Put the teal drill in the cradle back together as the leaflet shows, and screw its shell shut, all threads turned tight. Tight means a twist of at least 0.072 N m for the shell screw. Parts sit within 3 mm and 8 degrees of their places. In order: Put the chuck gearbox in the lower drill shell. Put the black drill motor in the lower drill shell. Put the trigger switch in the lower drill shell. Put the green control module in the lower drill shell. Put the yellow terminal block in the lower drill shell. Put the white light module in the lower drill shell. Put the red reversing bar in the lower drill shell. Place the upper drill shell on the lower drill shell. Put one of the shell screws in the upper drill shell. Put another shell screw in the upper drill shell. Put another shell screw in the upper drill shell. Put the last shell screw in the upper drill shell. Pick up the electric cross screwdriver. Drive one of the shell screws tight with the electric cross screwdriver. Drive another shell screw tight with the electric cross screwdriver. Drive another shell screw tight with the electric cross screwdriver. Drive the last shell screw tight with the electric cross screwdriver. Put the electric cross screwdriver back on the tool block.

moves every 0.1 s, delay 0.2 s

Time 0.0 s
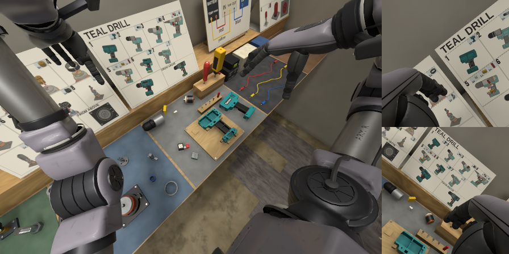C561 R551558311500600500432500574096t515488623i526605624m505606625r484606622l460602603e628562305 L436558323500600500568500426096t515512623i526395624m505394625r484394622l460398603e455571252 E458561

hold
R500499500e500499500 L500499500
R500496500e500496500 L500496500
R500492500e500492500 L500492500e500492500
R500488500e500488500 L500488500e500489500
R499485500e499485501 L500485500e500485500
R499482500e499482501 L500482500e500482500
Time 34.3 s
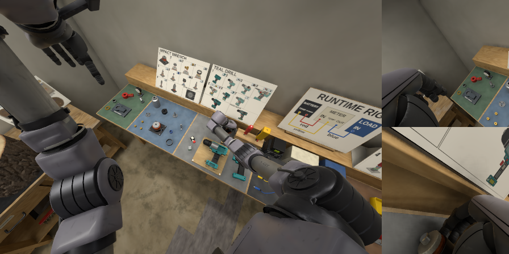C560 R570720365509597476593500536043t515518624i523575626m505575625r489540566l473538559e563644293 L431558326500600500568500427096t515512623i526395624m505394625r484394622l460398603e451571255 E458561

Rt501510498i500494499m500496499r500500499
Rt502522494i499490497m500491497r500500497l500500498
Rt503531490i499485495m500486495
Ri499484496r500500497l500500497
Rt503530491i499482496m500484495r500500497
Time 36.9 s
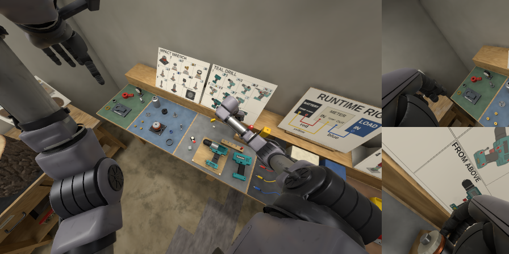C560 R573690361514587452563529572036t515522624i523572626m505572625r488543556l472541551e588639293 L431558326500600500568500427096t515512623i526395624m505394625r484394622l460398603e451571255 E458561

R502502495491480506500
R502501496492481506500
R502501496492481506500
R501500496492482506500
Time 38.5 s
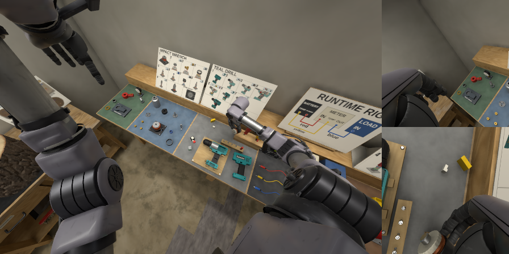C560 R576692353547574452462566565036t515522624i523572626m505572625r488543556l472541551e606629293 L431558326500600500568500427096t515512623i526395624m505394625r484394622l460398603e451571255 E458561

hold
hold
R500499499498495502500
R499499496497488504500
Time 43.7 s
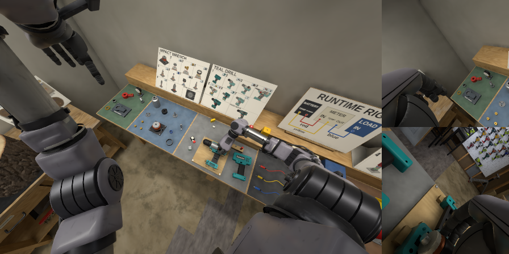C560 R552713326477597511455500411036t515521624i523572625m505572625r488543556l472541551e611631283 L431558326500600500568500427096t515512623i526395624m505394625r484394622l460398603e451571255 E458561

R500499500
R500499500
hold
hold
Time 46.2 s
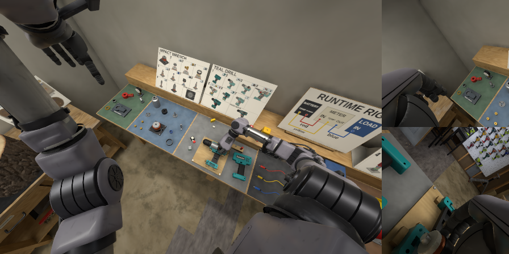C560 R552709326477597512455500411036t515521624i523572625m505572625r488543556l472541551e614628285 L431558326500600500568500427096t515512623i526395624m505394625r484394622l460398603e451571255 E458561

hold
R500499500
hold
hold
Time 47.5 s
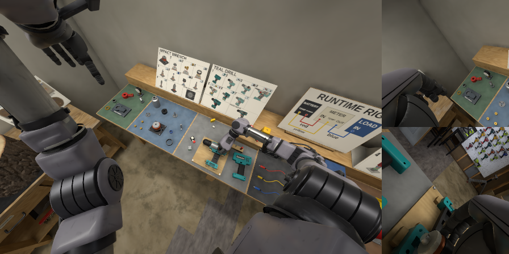C560 R552711326475596512455499411036t515521624i523572625m505572625r488543556l472541551e613630284 L431558326500600500568500427096t515512623i526395624m505394625r484394622l460398603e451571255 E458561

hold
hold
hold
R499496500
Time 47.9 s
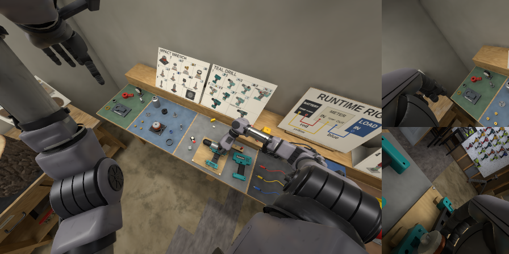C560 R552710326475596512455499411036t515521624i523572625m505572625r488543556l472541551e613629284 L431558326500600500568500427096t515512623i526395624m505394625r484394622l460398603e451571255 E458561

R499493500
hold
hold
R501500500499500500500
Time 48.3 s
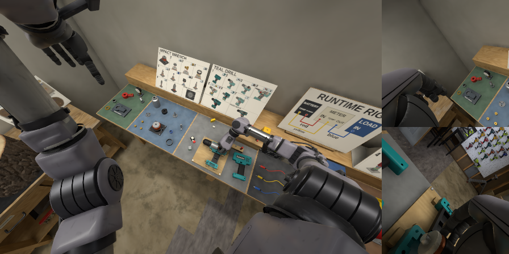C560 R552708326475596512455499411036t514521624i523572625m505572625r488543556l472541551e614628285 L431558326500600500568500427096t515512623i526395624m505394625r484394622l460398603e451571255 E458561

hold
hold
hold
R500500500500500501500
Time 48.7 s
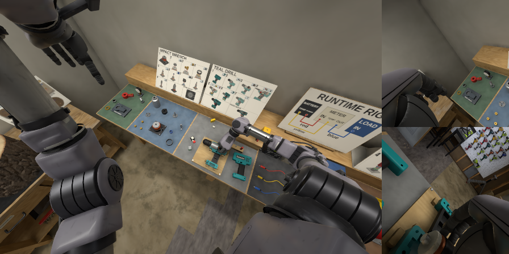C560 R552708326475596511455498411036t514521624i523572625m505572625r488543556l472541551e614628285 L431558326500600500568500427096t515512623i526395624m505394625r484394622l460398603e451571255 E458561

R500501500500501501500
R500503500
R500505500
R500505500
R500505500
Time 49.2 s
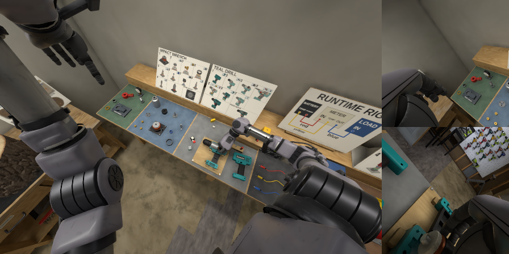C560 R552709326474596511454498411036t514521624i523572625m505572625r488543556l472541551e614628285 L431558326500600500568500427096t515512623i526395624m505394625r484394622l460398603e451571255 E458561

R499506500
R500505500
R500499500
hold
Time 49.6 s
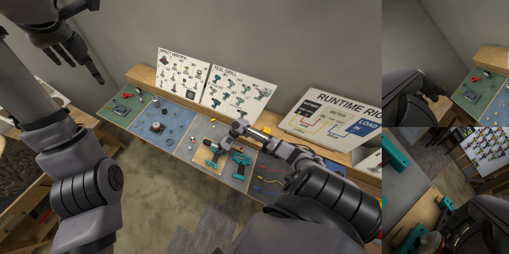C560 R552712326474596511454498411036t514521624i523572625m505572625r488543556l472541551e612630284 L431558326500600500568500427096t515512623i526395624m505394625r484394622l460398603e451571255 E458561

R500498501
hold
hold
hold
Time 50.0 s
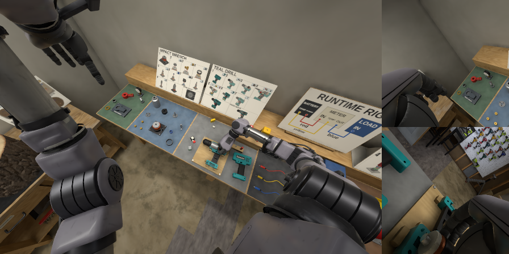C560 R552711326474596511454498411036t514521624i523572625m505572625r488543556l472541551e613630284 L431558326500600500568500427096t515512623i526395624m505394625r484394622l460398603e451571255 E458561

R500493500
R500488500
R500491501
R500497500t504531490i499484496
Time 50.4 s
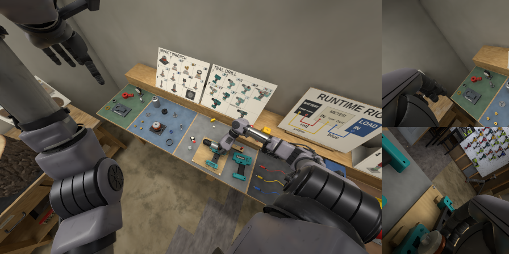C560 R552710326474596511454498411036t514521624i523572625m505572625r488543556l472541551e614628285 L431558326500600500568500427096t515512623i526395624m505394625r484394622l460398603e451571255 E458561

R500499499499500500500
hold
hold
hold
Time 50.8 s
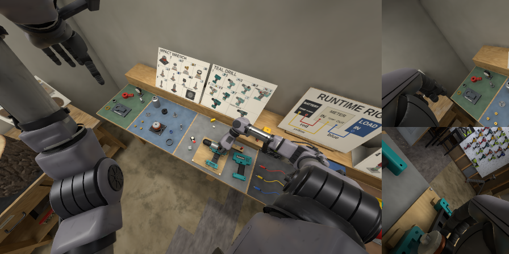C560 R552708326475596510454497411036t515521624i523572625m505572625r488543556l472541551e614627285 L431558326500600500568500427096t515512623i526395624m505394625r484394622l460398603e451571255 E458561

R499500501
R499501501500499500500
R500503500
R500505500
R500505500
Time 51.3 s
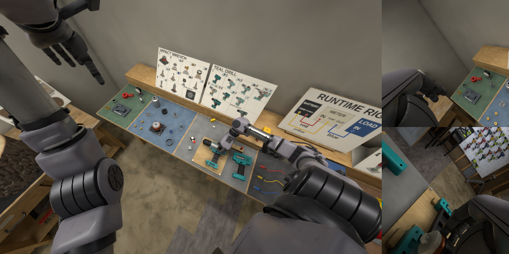C560 R552709326474596510455497411036t515521624i523572625m505572625r488543556l472541551e613629285 L431558326500600500568500427096t515512623i526395624m505394625r484394622l460398603e451571255 E458561

R500505500
R500505500
R500505500
R500506500
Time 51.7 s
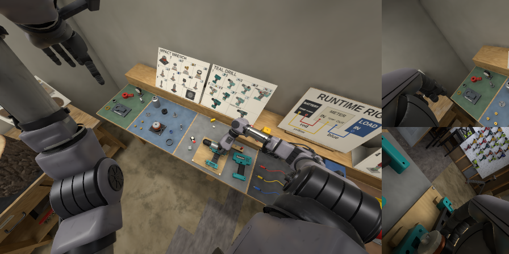C560 R552711326474596510455497411036t515521624i523572625m505572625r488543556l472541551e612630284 L431558326500600500568500427096t515512623i526395624m505394625r484394622l460398603e451571255 E458561

R500505500
R500505501
R500505500
R500499500
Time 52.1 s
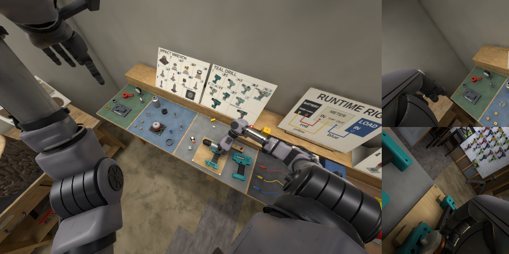C560 R552713326474596510455497411036t515521624i523572625m505572625r488543556l472541551e610632284 L431558326500600500568500427096t515512623i526395624m505394625r484394622l460398603e451571255 E458561

hold
hold
hold
hold
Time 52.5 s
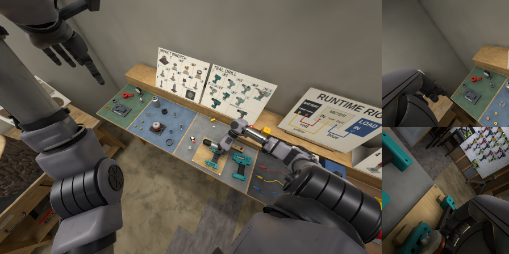C560 R552713326475596510455497411036t515521624i523572625m505572625r488543556l472541551e610632284 L431558326500600500568500427096t515512623i526395624m505394625r484394622l460398603e451571255 E458561

hold
R500500500t502518496i500491498m500492498
Rt500502500i500499500m500499500
Rt500499500i500501500m500501500
hold
Rt500500499i500502500m500501500
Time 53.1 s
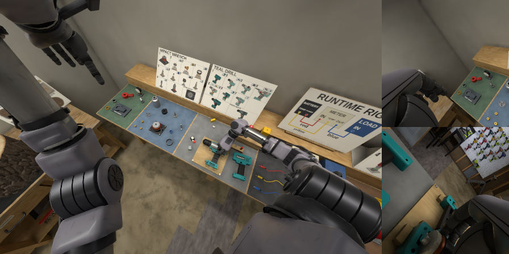C560 R552713326475596510455497411037t515520625i523572625m505572625r488543556l472541551e610632284 L431558326500600500568500427096t515512623i526395624m505394625r484394622l460398603e451571255 E458561

Rt500499500m500502500
Rt500496500i500505500m500505500
Rt500495500r500498504l500498503
Rt500497500i500504500r500497506l501497505
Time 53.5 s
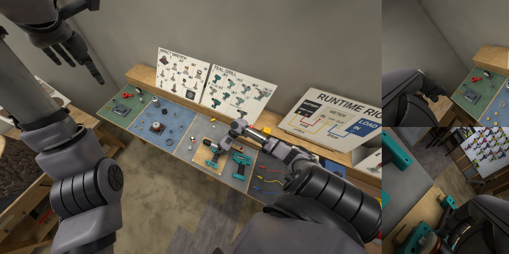C560 R552713326475596510455497411040t515519624i523574625m505573625r488543556l472541551e610632284 L431558326500600500568500427096t515512623i526395624m505394625r484394622l460398603e451571255 E458561

Rt500499500r500497507l501498506
Rr500499506l500499505
Rt500501500r500500504
Rr500501503l500500502
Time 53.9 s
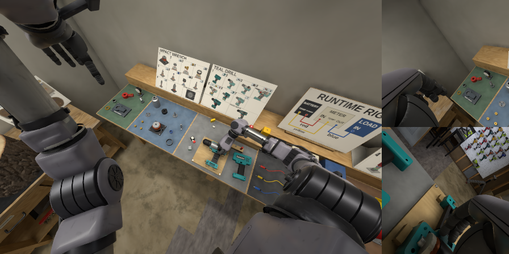C560 R552713326475596510455497411048t515515624i523578625m505578625r489539562l473538556e610632284 L431558326500600500568500427096t515512623i526395624m505394625r484394622l460398603e451571255 E458561

hold
Rl500500501
R500494500t500501500
R500481500t500506500i500497500m500498500r500500499
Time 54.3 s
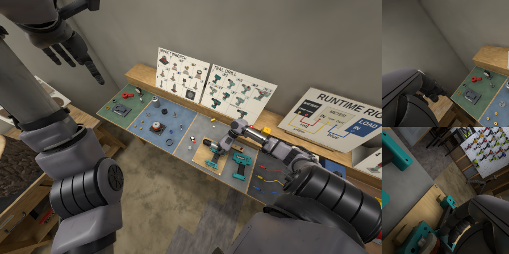C560 R552713326475596510455497411048t515516624i523578625m505578625r489540566l473538559e610632284 L431558326500600500568500427096t515512623i526395624m505394625r484394622l460398603e451571255 E458561

R493472505500502498500t500501500i500499500m500499500r500499500
R478472513499507496500t500504500i500498500m500498500
R462479522497512495500t500498500m500500501r500500501
R454491527496514494500
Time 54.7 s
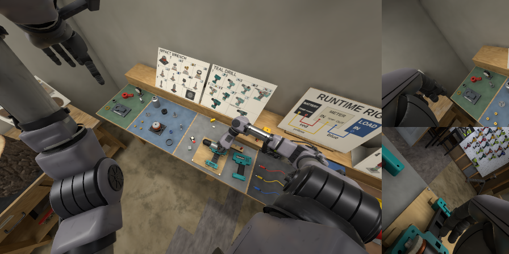C560 R548704329478597511451499413043t515519624i523577625m505576625r489540566l473538559e613628287 L431558326500600500568500427096t515512623i526395624m505394625r484394622l460398603e451571255 E458561

R450500530496516494500t500498500
R448504531496516493500
R451504530496515493500m500500499
R451504529495515494500
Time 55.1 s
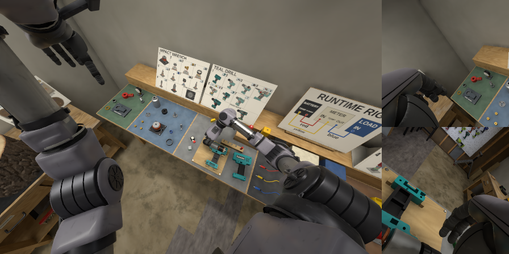C560 R530702339487599509435498424044t515517624i523576625m505577626r489540566l473538559e596638289 L431558326500600500568500427096t515512623i526395624m505394625r484394622l460398603e451571255 E458561

R458504526496514495500
R464504522497512496500
R472505517498509497500
R481505511498506498500
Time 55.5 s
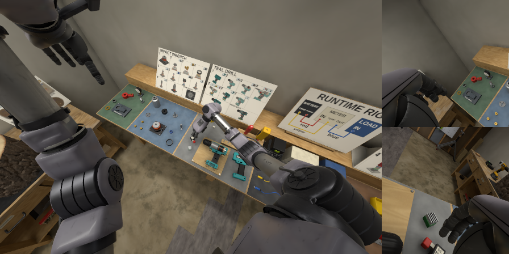C560 R511703351497600503420499440044t515517624i523576625m505577625r489540566l473538559e568642296 L431558326500600500568500427096t515512623i526395624m505394625r484394622l460398603e451571255 E458561

R489505506499503498500
R496503503
hold
hold
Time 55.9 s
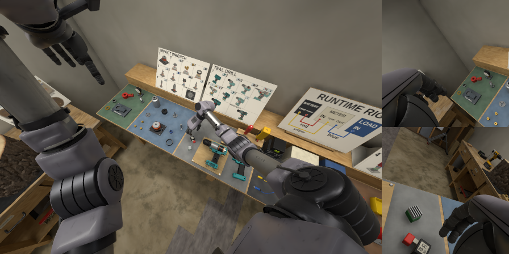C560 R503705355501600500416500446044t515517624i523576625m505577625r489540566l473538559e554639300 L431558326500600500568500427096t515512623i526395624m505394625r484394622l460398603e451571255 E458561

hold
R498510494
R496520489
R494524486
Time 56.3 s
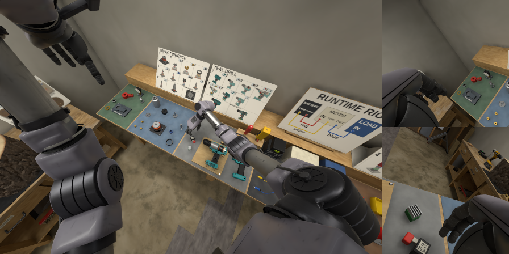C560 R504706355501600500416501446044t515517624i523576625m505577625r489540566l473538559e554639300 L431558326500600500568500427096t515512623i526395624m505394625r484394622l460398603e451571255 E458561

R495521489
R497519493
R499517496
R499513499
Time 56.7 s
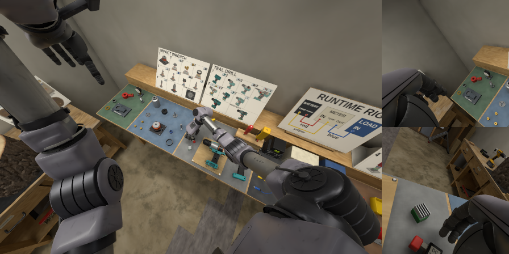C560 R502716350501600500416501446044t515517624i523576625m505577625r489540566l473538559e552641297 L431558326500600500568500427096t515512623i526395624m505394625r484394622l460398603e451571255 E458561

R499509500
R500505500
hold
hold
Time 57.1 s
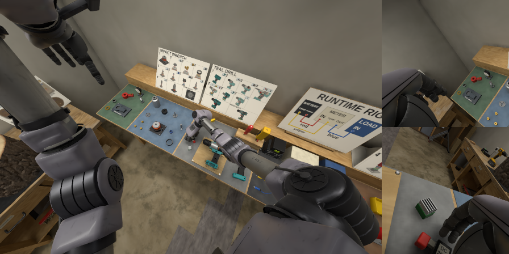C560 R501721349501600500416501446044t515517624i523576625m505577625r489540566l473538559e548640298 L431558326500600500568500427096t515512623i526395624m505394625r484394622l460398603e451571255 E458561

hold
Rt500502500i500498500m500499500
Rt500505500i500495500m500496500
hold
Rt500505500i500495500m500496500
Rt500504500i500495500m500496500
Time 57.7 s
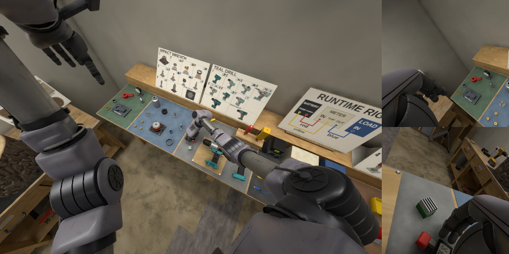C560 R501721349501600500416501446039t515520624i523573625m505574625r489540566l473538559e548640298 L431558326500600500568500427096t515512623i526395624m505394625r484394622l460398603e451571255 E458561

Rt500504500i500495500m500496500
Rt500504500i500495500m500496500
Rt500504500i500495500m500496500
Rt500505500i500499500m500496500
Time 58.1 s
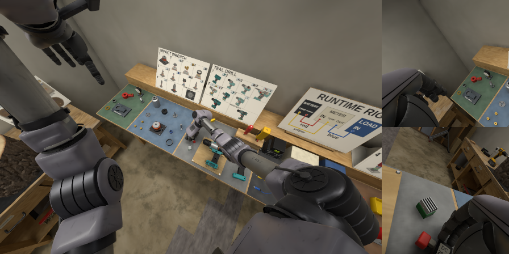C560 R501721349501600500416501446028t515525625i522567625m505569625r489540566l473538559e548640298 L431558326500600500568500427096t515512623i526395624m505394625r484394622l460398603e451571255 E458561

Rt500499500m500496501
Rt500502499i500498499m500501500
Rt501512497i499492498m500496498r500500498l500500499
Rt502524493i499488497m500491496r500500497l500500497
Rt503530489i499485495m500487494
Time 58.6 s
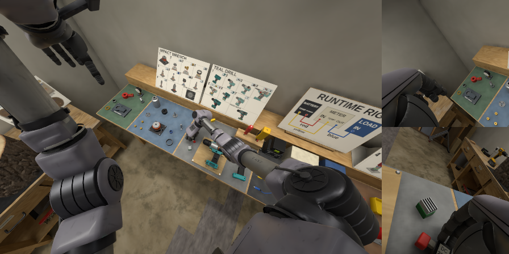C560 R501721349501600500416501446026t515525625i522566625m505566626r489540566l473538559e548640298 L431558326500600500568500427096t515512623i526395624m505394625r484394622l460398603e451571255 E458561

Ri499485495r500500497
Ri499484495m500487495r500500497l500500498
Rt504527490l500500498
Rr500500497l500500498
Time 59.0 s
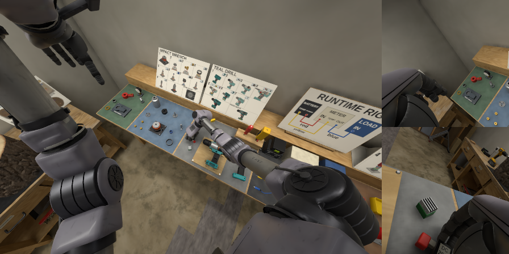C560 R501721349501600500416501446022t514528624i522565625m505566625r489540563l473538557e548640298 L431558326500600500568500427096t515512623i526395624m505394625r484394622l460398603e451571255 E458561

Rl500500498
R500498500
R500485500r500501497l500501498
R501471500500502500500
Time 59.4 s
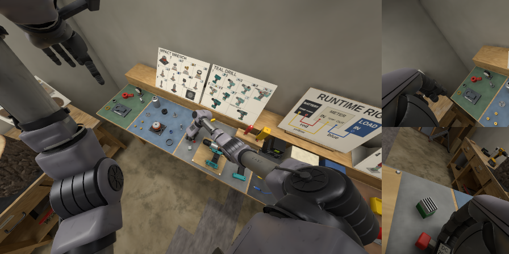C560 R501721349501600500416501446022t515528624i522565625m505566625r489540560l473538554e548640298 L431558326500600500568500427096t515512623i526395624m505394625r484394622l460398603e451571255 E458561

R506465496500510500500
R511464491500520500500r500501499l500501499
R517474485500528500500
R518487484499532501500
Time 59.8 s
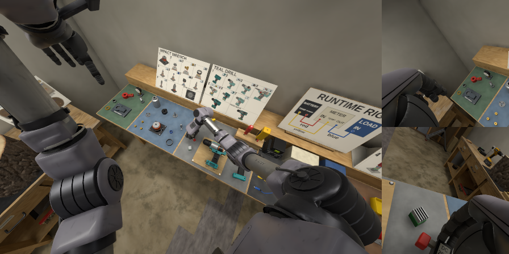C560 R502710349501600501413501452022t515528624i522565625m505566625r488541557l473539552e557644294 L431558326500600500568500427096t515512623i526395624m505394625r484394622l460398603e451571255 E458561

R518494483499534501500
R518497484500534501500
R518499483500533500500
R519501484500533500500
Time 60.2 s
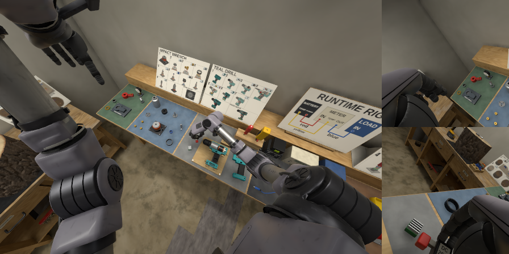C560 R510702342501600500400501495022t515528624i522565625m505566625r488542556l472539552e579648280 L431558326500600500568500427096t515512623i526395624m505394625r484394622l460398603e451571255 E458561

R518501484500533500500
R519501484500534500500
R518501484500534500500
R518501484501535500500
